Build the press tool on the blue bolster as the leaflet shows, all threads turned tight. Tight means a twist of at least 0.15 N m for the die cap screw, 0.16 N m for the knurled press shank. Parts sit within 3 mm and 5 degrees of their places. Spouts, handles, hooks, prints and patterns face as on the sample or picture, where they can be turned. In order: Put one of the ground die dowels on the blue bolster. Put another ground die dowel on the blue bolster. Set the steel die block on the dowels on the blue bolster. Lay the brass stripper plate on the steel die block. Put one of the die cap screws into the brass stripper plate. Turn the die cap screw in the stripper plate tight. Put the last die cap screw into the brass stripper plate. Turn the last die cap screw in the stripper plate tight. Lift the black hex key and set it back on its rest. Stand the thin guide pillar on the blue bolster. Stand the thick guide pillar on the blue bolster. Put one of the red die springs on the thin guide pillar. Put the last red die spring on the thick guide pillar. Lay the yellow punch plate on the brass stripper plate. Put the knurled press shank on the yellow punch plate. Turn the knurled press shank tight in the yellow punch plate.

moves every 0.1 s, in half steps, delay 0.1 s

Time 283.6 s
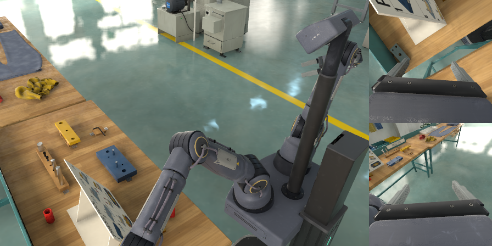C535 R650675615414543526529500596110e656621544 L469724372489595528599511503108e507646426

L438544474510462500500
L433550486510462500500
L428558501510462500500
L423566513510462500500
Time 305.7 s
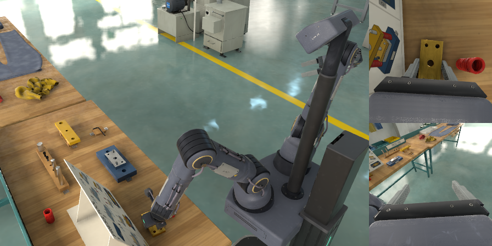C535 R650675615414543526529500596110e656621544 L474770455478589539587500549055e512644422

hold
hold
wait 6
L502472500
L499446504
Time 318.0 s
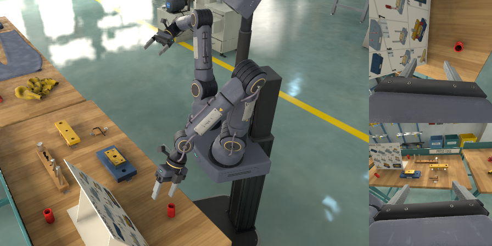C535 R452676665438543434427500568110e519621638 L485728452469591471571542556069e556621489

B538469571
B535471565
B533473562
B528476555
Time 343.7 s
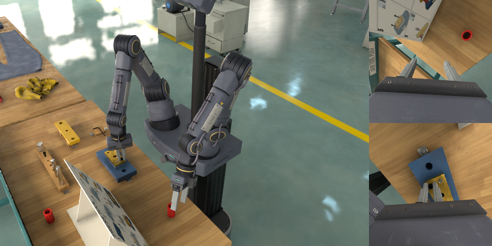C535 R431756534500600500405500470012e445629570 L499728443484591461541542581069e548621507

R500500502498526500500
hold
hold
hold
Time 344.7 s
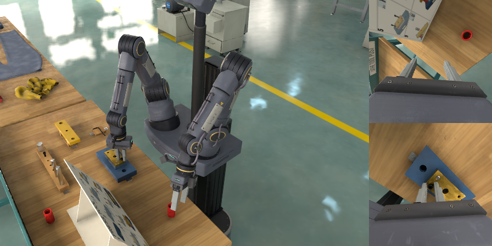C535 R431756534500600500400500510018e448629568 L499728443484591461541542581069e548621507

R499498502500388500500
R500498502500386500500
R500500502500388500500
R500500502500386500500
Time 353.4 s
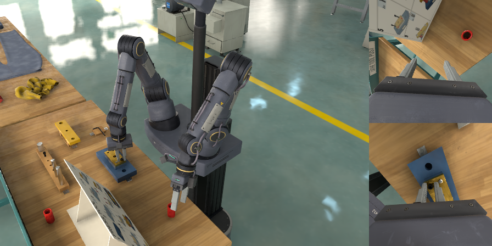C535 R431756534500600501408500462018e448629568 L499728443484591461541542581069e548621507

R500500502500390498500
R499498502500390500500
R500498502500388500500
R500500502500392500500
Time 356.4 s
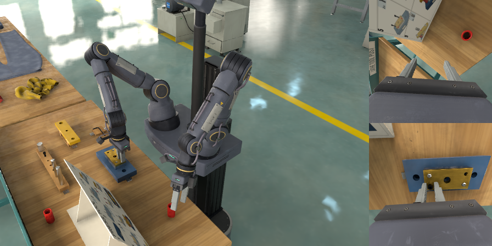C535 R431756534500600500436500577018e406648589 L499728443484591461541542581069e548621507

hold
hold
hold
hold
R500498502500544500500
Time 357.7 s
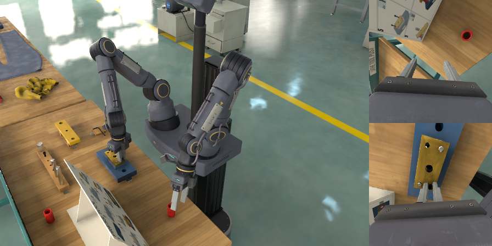C535 R431756535500600500563500577011e414641585 L499728443484591461541542581069e548621507

R500498500500608500500
R500498500500608502500
R500500500500608502500
R500500500500606500500
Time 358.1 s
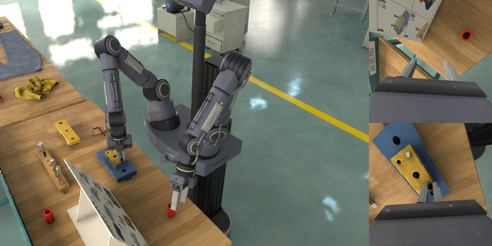C535 R431756535500600501599500510011e420637582 L499728443484591461541542581069e548621507

R500500500498608500500
R500500500499608502500
R498500500500610502500
R498500500500606500500e527490485
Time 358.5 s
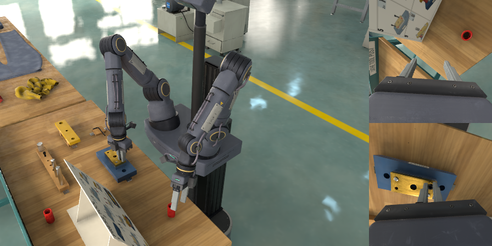C535 R431756535500600500583500444011e427633578 L499728443484591461541542581069e548621507

R498500500500610502500
R498500500500610502500
R498500500500608502500
R498500500500606502500
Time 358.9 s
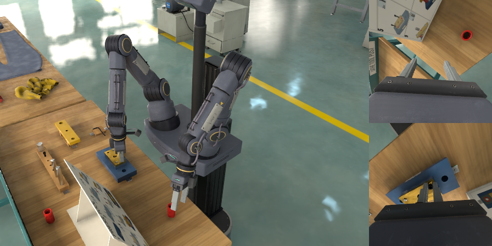C535 R431756534500600500520500402011e433631575 L499728443484591461541542581069e548621507

R499500502500606502500
R499500502500610500500e533496482
R499500502500608500500
R499500502500608500500
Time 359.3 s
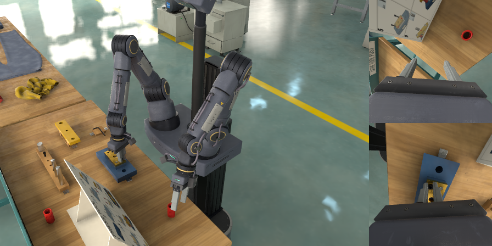C535 R431756534500600500437500422011e441629571 L499728443484591461541542581069e548621507

R499500502500608502500
R499500502500608502500
R499500504500608500500e534502479
R501500504500608500500e549506472
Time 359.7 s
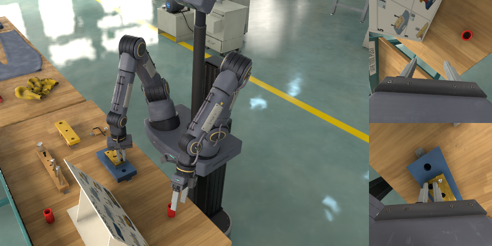C535 R431756534500600500401500488011e449629567 L499728443484591461541542581069e548621507

R501500504502602500500e571510460
R501500504500564500500
R500500502500524502500
hold
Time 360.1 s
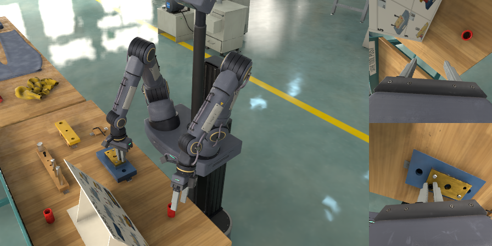C535 R431756534500600500410500544012e459630561 L499728443484591461541542581069e548621507

hold
R501500504500500500510
R501500504500500500506
hold
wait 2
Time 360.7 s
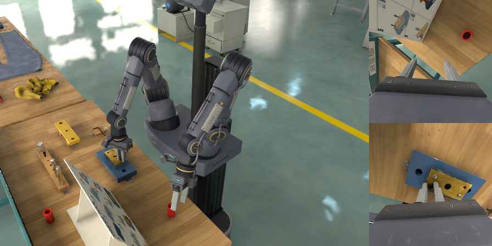C535 R431756534500600500411500545018e460630561 L499728443484591461541542581069e548621507

hold
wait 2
R500478502500498500500e523494509
R497456503500494500509e536486520
R481446505500482500500
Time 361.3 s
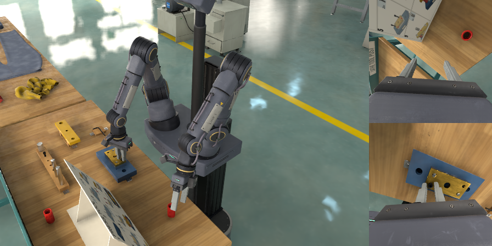C535 R431754534500600500410500544018e462630561 L499729443484591461541542581069e548621507

R457452509500472500500
R425474512500466500500
R403498517500466500500
R396508519500466500500
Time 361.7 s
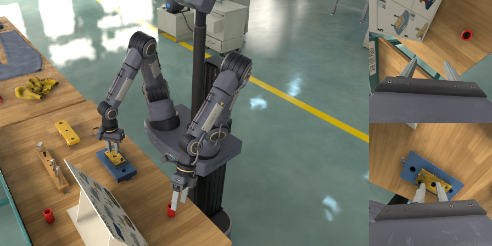C535 R420746536500600500403500525027e460626568 L499728443484591461541542581069e548621507

R396510519500466500500
R393508518500466500500
R393510518500466500500
R396510519500466500500
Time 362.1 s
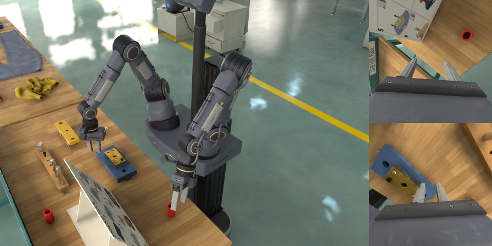C535 R397748539500600500400500501027e443630568 L499728443484591461541542581069e548621507

R398510519498466500500
R395508517498466500500
R395508517500466500500
R395508517500466502500
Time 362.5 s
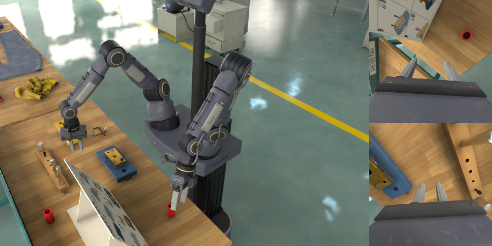C535 R375750543501600500403501476027e428637569 L499728443484591461541542581069e548621507

R395508517499466502500
R397508517498466500500
R397510517500468500500
R405508517500470500500
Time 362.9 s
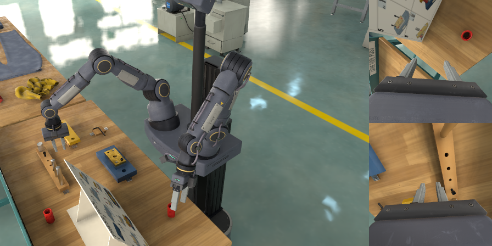C535 R353752547500600500412501453027e414647571 L499728443484591461541542581069e548621507

R417508514498472500500
R437504511499478502500
R457502509500486502500
R472500505500492502500
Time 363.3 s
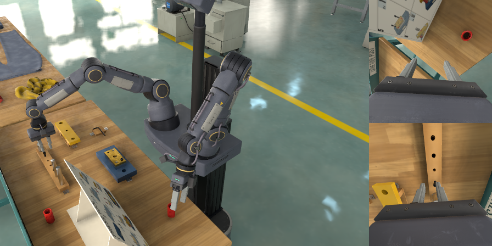C535 R337754549500600500422500438027e403659573 L499728443484591461541542581069e548621507

R482500502500494500500
R492500502
hold
hold
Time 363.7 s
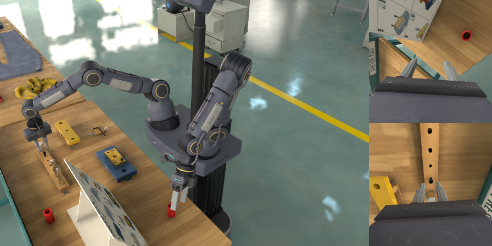C535 R333754550500600500424501435027e400663574 L499728443484591461541542581069e548621507

hold
hold
R502498500
R504496499
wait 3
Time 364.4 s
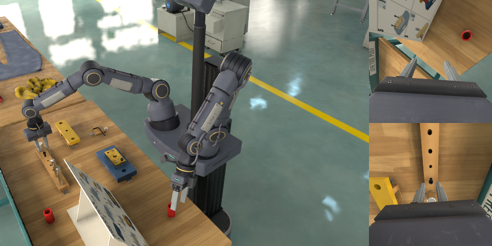C535 R334754549500600500424500435027e401663574 L499728443484591461541542581069e548621507

R500512500
R500526500
R500528502
R502522501
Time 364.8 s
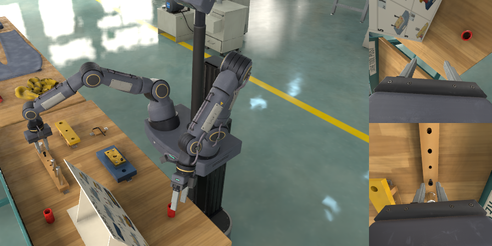C535 R333758549500600500424501435027e400665573 L499728443484591461541542581069e548621507

R502516501
R502510501
R500504502
hold
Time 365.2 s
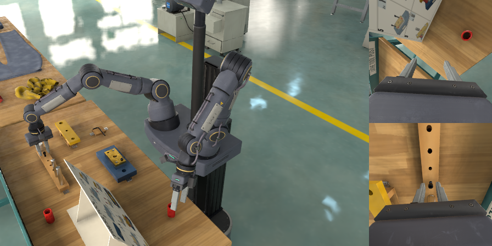C535 R334761549500600500424501435027e399666573 L499728443484591461541542581069e548621507

hold
R502498500498500500473
hold
hold
hold
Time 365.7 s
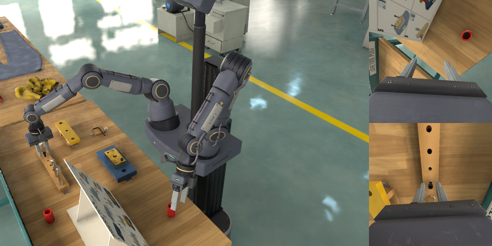C535 R334761549500600500424500435027e399666573 L499728443484591461541542581069e548621507

hold
hold
hold
hold
R500474502500498500500
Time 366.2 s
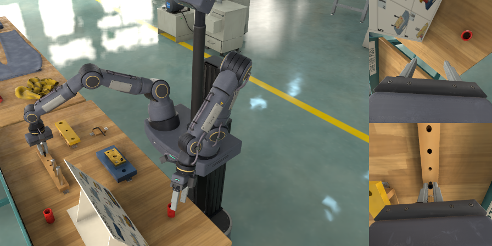C535 R334761549500600500424500435012e399666573 L499728443484591461541542581069e548621507

R505448503500494500500
R517428502500482502500
R537426501500470500500
R567438498500462500500
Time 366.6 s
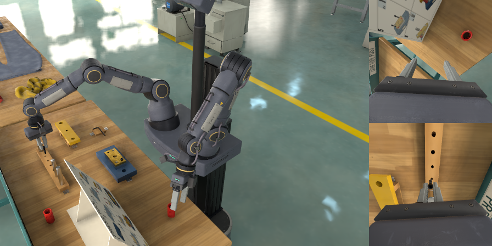C535 R336750549500600500430499428012e402661575 L499728443484591461541542581069e548621507

R593456500500462500500
R607464500502460500500
R607466500501460498500
R607470499500460498500
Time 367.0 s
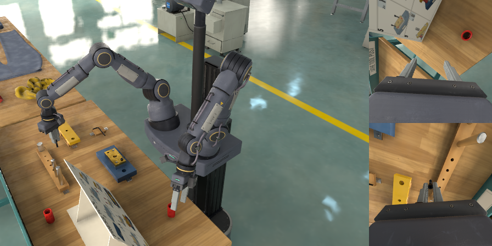C535 R355741549499600500453500412012e413644579 L499728443484591461541542581069e548621507

R607474499500460498500
R611480500500460500500
R611484500502462500500
R613488499500462500500
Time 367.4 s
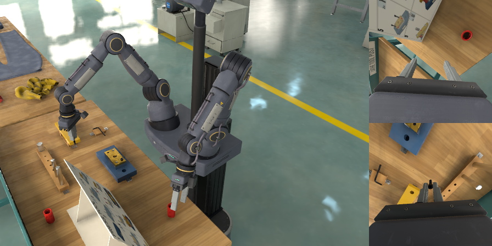C535 R377736548500600500481499402012e425632587 L499728443484591461541542581069e548621507

R609494500500462498500
R613496499500460498500
R609500500501460498500
R593512500500462500500
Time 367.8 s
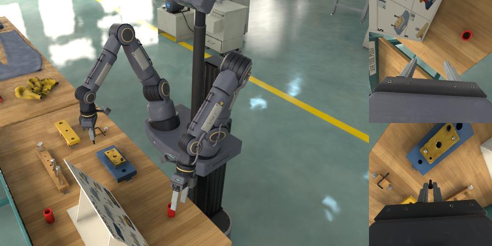C535 R400735548500600500509500400012e435625594 L499728443484591461541542581069e548621507

R566526500500466500500
R537534501500474498500
R515538502500482498500
R503530503500492500500
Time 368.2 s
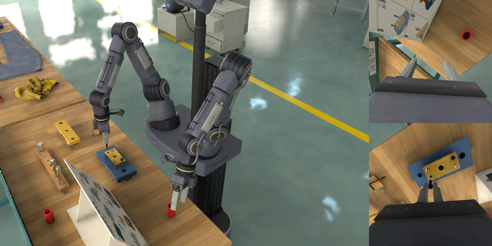C535 R412740548500600500530500405012e437624594 L499728443484591461541542581069e548621507

R500520502
R500508502500500500500
hold
hold
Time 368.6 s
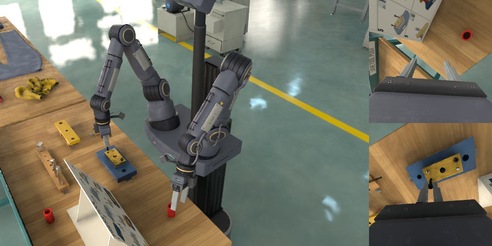C535 R412745548501600500533500406012e435625591 L499728443484591461541542581069e548621507

hold
hold
hold
R500500502
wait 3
R500498502500460500500
R500498502500418500500
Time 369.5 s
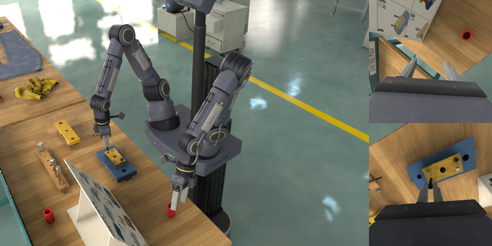C535 R412745548501600500536500407012e435625591 L499728443484591461541542581069e548621507

R499500502498400500500
R500500502498400500500
R500500502500400500500
R500498502500400500500
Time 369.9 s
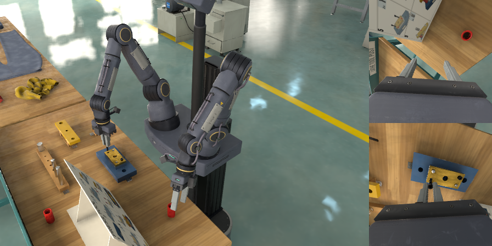C535 R412745548500600500588499452012e431626595 L499728443484591461541542581069e548621507

R500498502500398500500
R502498501500400500500
R502500501500400500500
R500500502500400500500
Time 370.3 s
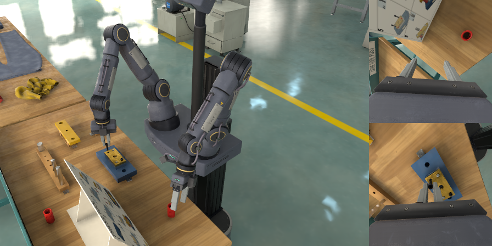C535 R412745548500600500598500522012e428628598 L499728443484591461541542581069e548621507

R500498502500398500500
R500498502498400500500
R500500502498402500500
R502500501500408500500
